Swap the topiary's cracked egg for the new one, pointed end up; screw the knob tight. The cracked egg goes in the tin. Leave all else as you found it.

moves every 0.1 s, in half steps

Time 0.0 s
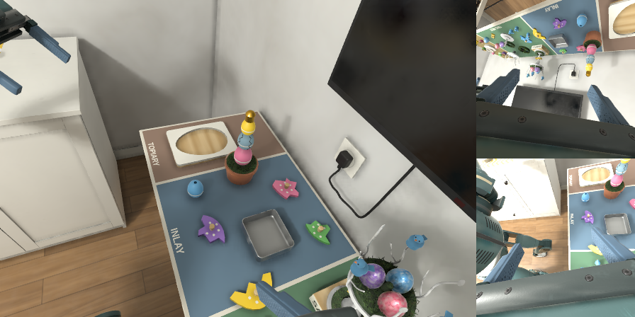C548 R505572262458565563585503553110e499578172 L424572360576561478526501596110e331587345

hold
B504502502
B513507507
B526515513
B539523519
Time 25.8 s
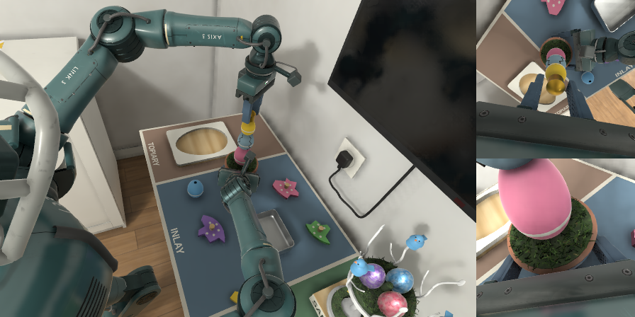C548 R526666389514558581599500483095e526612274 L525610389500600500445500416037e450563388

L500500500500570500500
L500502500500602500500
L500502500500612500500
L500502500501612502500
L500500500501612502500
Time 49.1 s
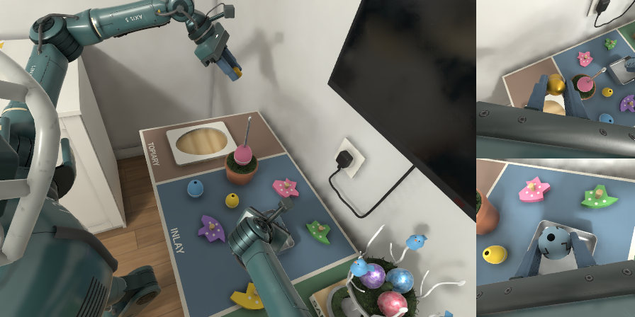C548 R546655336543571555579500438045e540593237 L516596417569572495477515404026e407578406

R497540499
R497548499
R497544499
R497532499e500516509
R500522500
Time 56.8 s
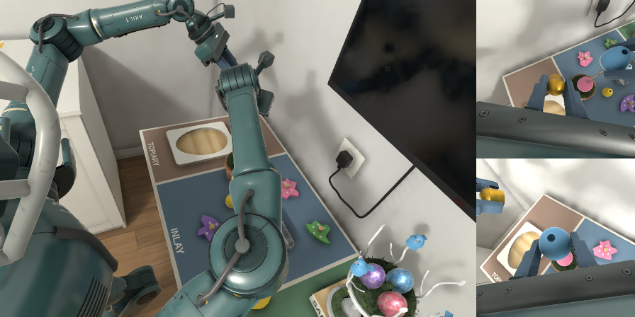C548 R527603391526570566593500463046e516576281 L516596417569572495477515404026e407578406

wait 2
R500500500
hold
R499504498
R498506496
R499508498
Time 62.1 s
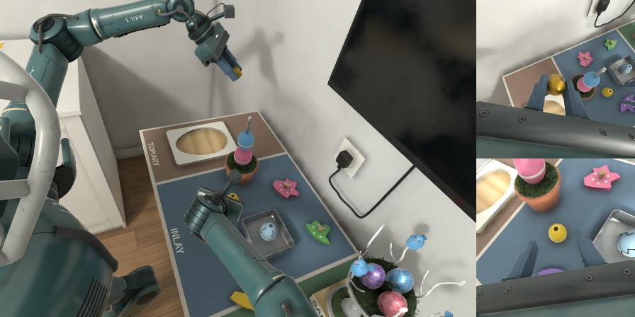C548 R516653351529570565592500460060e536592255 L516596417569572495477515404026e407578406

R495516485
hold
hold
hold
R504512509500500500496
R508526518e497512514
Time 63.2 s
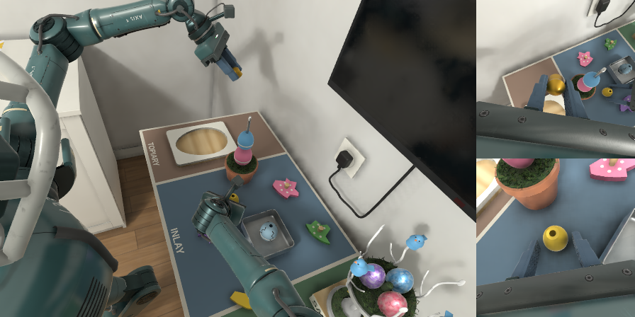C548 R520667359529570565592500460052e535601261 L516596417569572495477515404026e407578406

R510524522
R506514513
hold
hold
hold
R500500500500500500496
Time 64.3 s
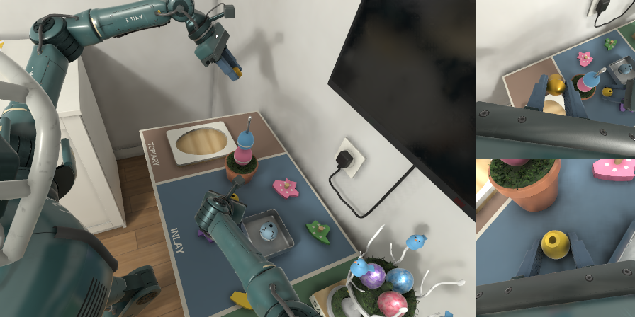C548 R521669362529570565592500460042e534604263 L516596417569572495477515404026e407578406

R500500500500500500496
R500500500500500500496
R500500500500500500496
hold
R500492500
R500476500
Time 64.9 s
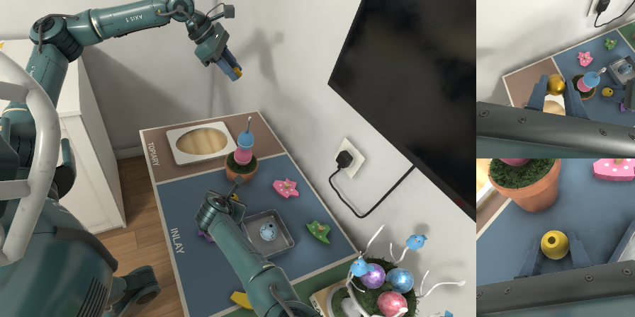C548 R521669362529570565592500460038e534603263 L516596417569572495477515404026e407579406

R501450502500500500506e499460498
R502426504e500444496 Le499494498
R501408508e496434495
R503398516
R502398525
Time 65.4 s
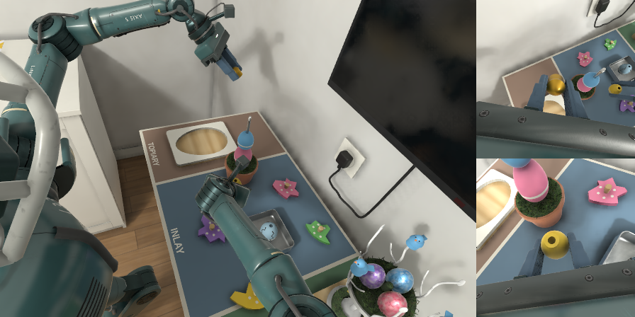C548 R521649363529570565592500460038e533590262 L516596416569572495477515404026e407578406

R504396533500498500500
R504396535e480446513
R504396535500498500500e478450514
R504396535e477458517
R504398535500498500500e475464517
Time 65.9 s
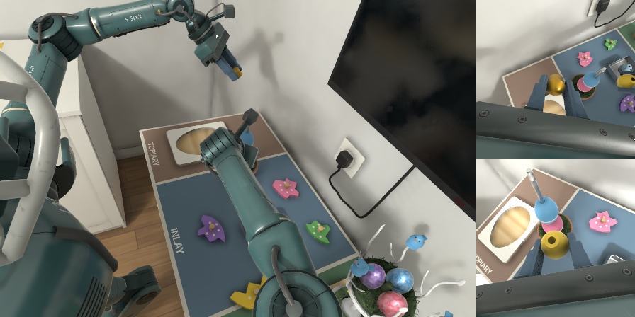C548 R522622372527571565592500461038e528577265 L515596417569572495477515404026e407578406

R505400537e473468523
R505402537502498499500e470470526
R508422544
R518452556
R521484558
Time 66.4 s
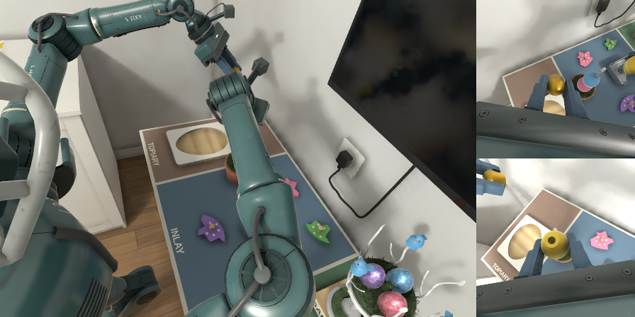C548 R524601383526571566593500463038e520572274 L515596417569572495477515404026e407578406

R520506550
R513516536
R508522518
R502520506
hold
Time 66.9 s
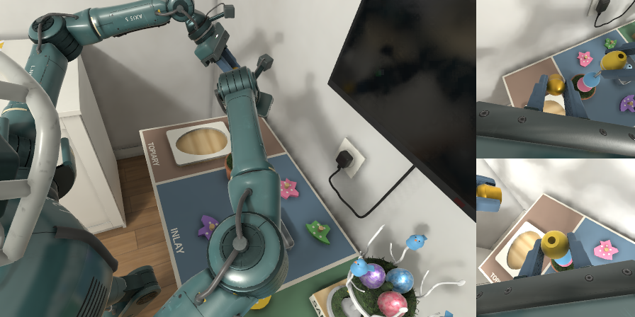C548 R527605391527570566593500463038e516576281 L516596417569572495477515404026e407578406

hold
hold
R500504500
R500508500
R500510500
R500508500
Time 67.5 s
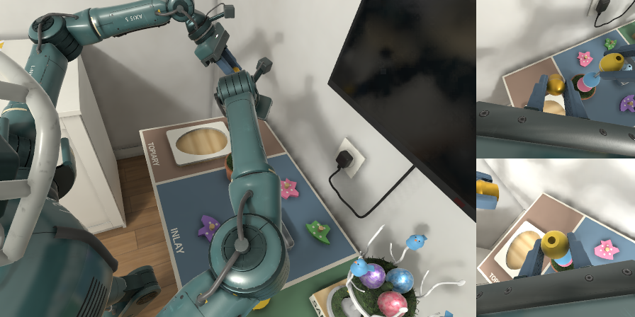C548 R527606391527570566593500463038e516577281 L516596417569572495477515404026e407578406

R499508498
R499508498
R500506500
hold
hold
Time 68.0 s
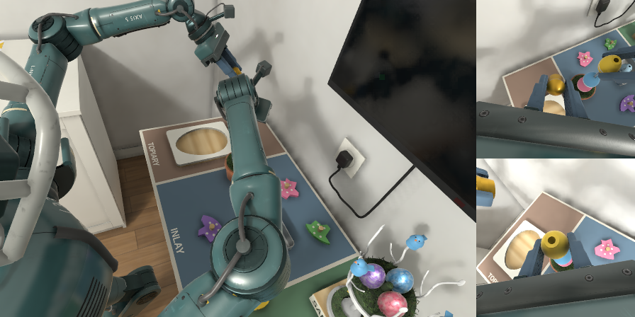C548 R527608391527570566593500463038e516577281 L516596417569572495477515404026e407578406

hold
R500512500
R500524500
R500540500
R500546500
R500544500
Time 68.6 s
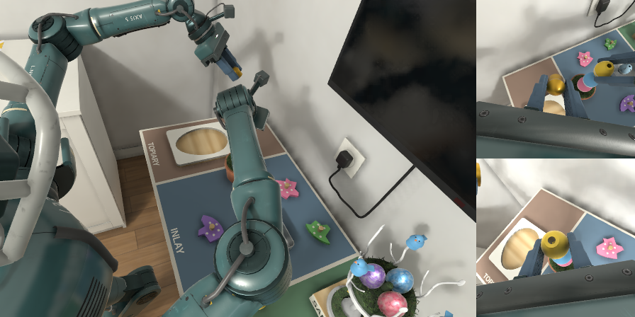C548 R527615391527570566593500463038e518580281 L516596417569572495477515404026e407578406

R500534500
R500524500
R499518498
R500510500
hold
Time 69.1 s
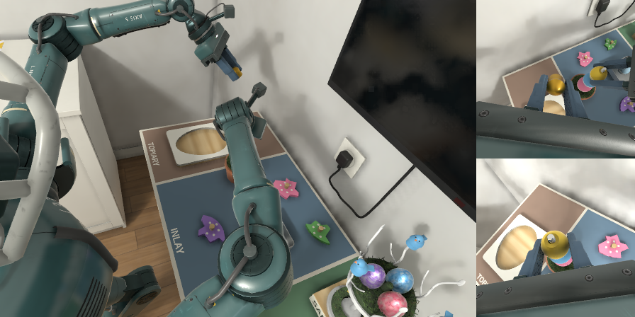C548 R527621391527570566593500463038e519583281 L515596417569572495477515404026e407578406

hold
hold
R502504499498500501540 L503500488502504510500
R501502497498500501540 L508500477505508522500
R496496486500500500540 L512500467508510529500
R489488470500500500540 L513500464507510532500
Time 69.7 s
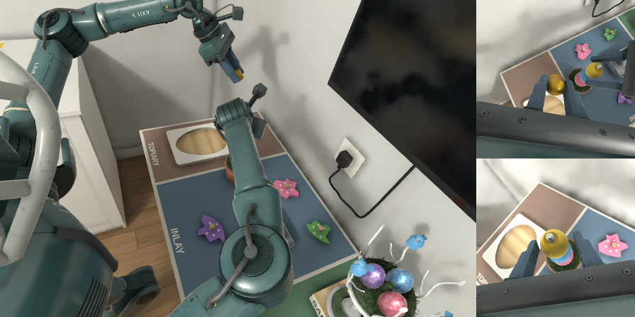C548 R527621390526571566593500463061e519582280 L517596413559581494470515406026e413573405

R480488450502498499540 L512500462507512532500
R477498436502496499540 L511500465508512534500
R486536447506492499500 L511498465508512534500
R496576467510486498500 L511498465506512534500
R502602480514482496500 L512500467506512534500
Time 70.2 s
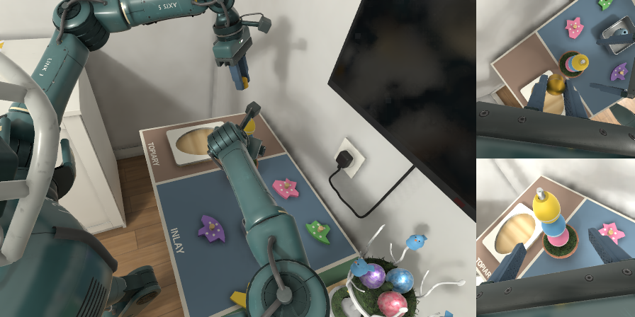C548 R523627378524567570595500468106e528582268 L519596403532595495457510410026e430564398

R504600483514482496500 L510498467508512534500
R504594483512484497500e526564474 L509496466508512534500
R503584486512486497500e520564476 L509498466507512532500
R500564489510488498500e514550481 L513502464506510524500
R499544494506492499500e508538488 L516506462505506515500
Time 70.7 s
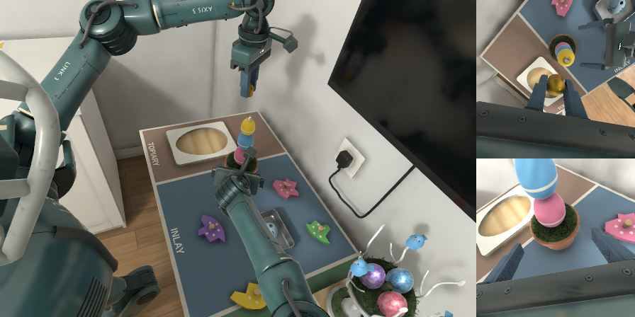C548 R524650374515558580598500481110e534598261 L522596395504600500446502416026e448560387

R501520497e504522494 L515510465501502508500
L514510472
L508508483
hold
hold
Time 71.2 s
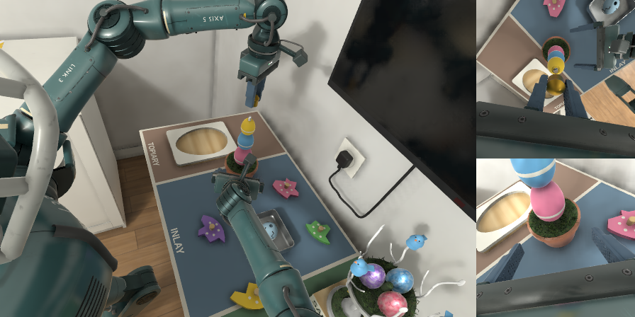C548 R524652374514557581598500483110e535601260 L525598389500600500445501416026e452559385

R500498500
R501502502 L500500500
R502514510 L500510500
R502530521 L500524500
R504542535 L501532502498500501500
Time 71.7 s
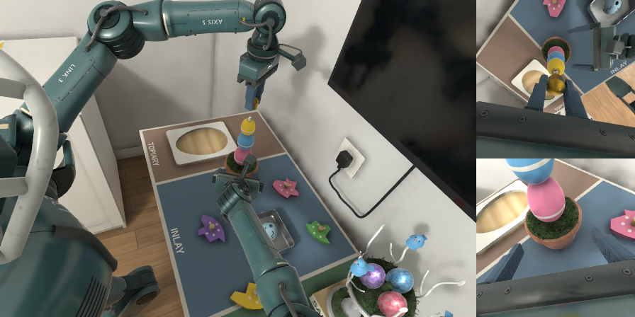C548 R524656377514557581598500483110e534603262 L525601389500600500445501416026e451560386

R506548543 L500532500
R506544545 L500528500
R507534543 L500524500
R508522538 L500514500
R505512531e479498533
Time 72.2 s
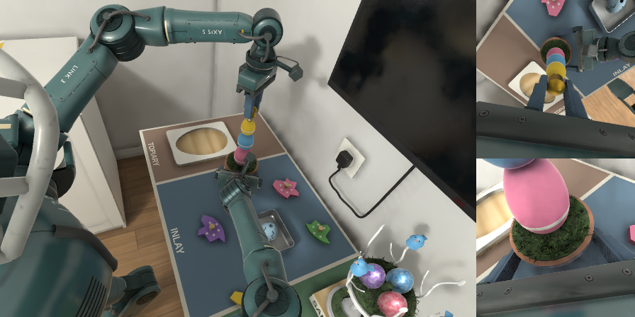C548 R526665388514558581598500483110e528610273 L525607389500600500445500416026e451562388

R503506516
R501500506
hold
hold
R500500500
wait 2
L500504500
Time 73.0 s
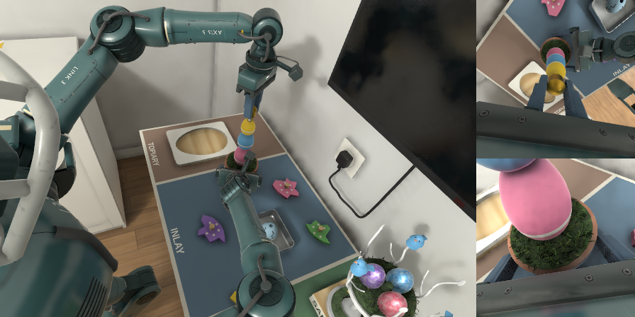C548 R526666389514557581598500483110e526609275 L525607389500600500445500416026e451563387

L500506500
L498508501
L498508501
L500508500
L500506500
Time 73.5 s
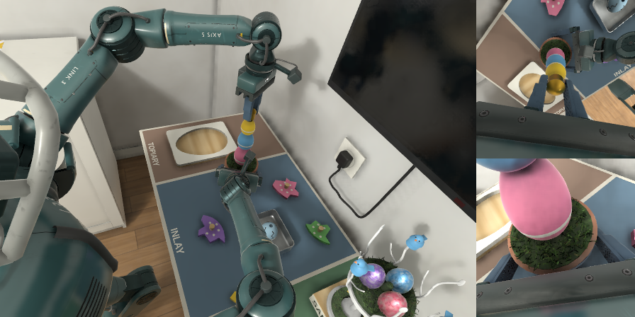C548 R526666389514557581598500483110e526609275 L525609389500600500445500416026e450564388

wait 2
L500500500
hold
R500500500500500500460
R500500500500500500460
R500500500500500500460
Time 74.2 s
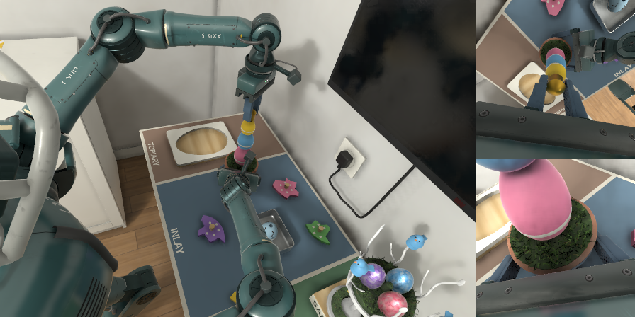C548 R527666389514557581598500483096e526609275 L525610389500600500445500416026e450564388

R500500500500500500460
R500500500500500500490
R500500500500500500490
R500500500500500500490 L500502500
L500506500
L500506500500524500500
L500504500500568500500
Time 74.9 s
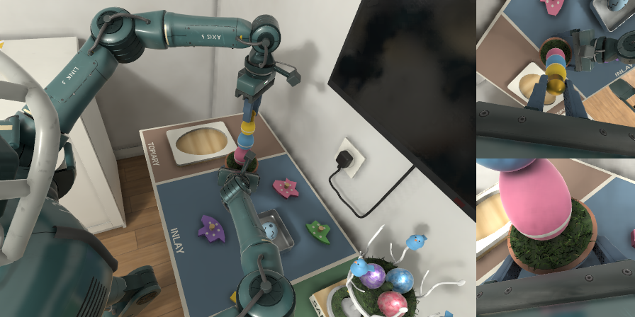C548 R527666389514557581598500483095e526609275 L525610389500600500441500420026e450564389

L502502499500600500500
L502502499501610502500e503508501
L502504499501612502500
L500504500500614500500
L500504500500614500500
